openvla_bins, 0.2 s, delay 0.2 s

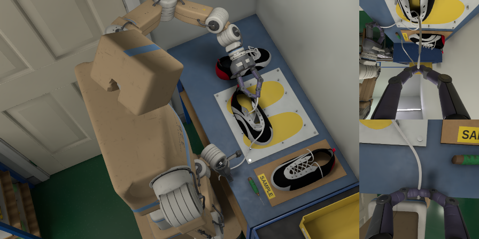R 188 202 1717, 31 32 90, 38 82 -42, 0, tips 0 -7 130, 0 5 131. L 278 -92 1599, 42 90 4, 90 -43 11, 0, tips 0 6 147, 0 -6 148. Base. Camera 1660, -12 -41 -90

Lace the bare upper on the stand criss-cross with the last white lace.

130 122 117 128 128 128 0 128 128 128 128 128 128 128 128 128 128 128 128 0 128 128 128 128 128 128 128 128 128
